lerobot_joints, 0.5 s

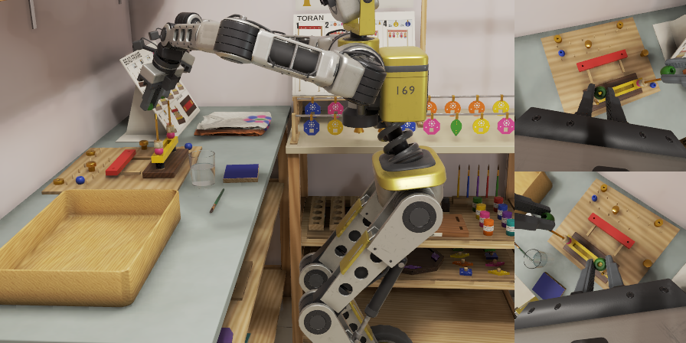R joints 88 38 -69 85 -93 78 -2, 572 -126 204, 35 39 -85, 75 -67 0, 21. L joints 113 20 -107 81 -83 57 31, 580 15 203, 45 -28 -85, -53 -85 0, 21. Torso joints 315. Base. Camera 174 1798 591, 7 -95 -31, -100 -6 -4
{"right_j1.pos": 87.6, "right_j2.pos": 37.9, "right_j3.pos": -68.6, "right_j4.pos": 85.2, "right_j5.pos": -92.7, "right_j6.pos": 77.8, "right_j7.pos": -1.8, "right_grip.pos": 19, "left_j1.pos": 113.2, "left_j2.pos": 19.8, "left_j3.pos": -106.9, "left_j4.pos": 81.3, "left_j5.pos": -82.8, "left_j6.pos": 57.0, "left_j7.pos": 30.7, "left_grip.pos": 19, "t1.pos": 315.5, "forward.pos": 0.0, "left.pos": 0.0, "turn_left.pos": 0.0}

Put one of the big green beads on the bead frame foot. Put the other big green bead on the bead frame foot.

{"right_j1.pos": 84.7, "right_j2.pos": 41.9, "right_j3.pos": -68.6, "right_j4.pos": 90.3, "right_j5.pos": -93.3, "right_j6.pos": 75.9, "right_j7.pos": -1.1, "right_grip.pos": 1, "left_j1.pos": 113.2, "left_j2.pos": 23.3, "left_j3.pos": -108.6, "left_j4.pos": 88.7, "left_j5.pos": -86.4, "left_j6.pos": 54.8, "left_j7.pos": 35.5, "left_grip.pos": 0, "t1.pos": 315.4, "forward.pos": 0.0, "left.pos": 0.0, "turn_left.pos": 0.0}
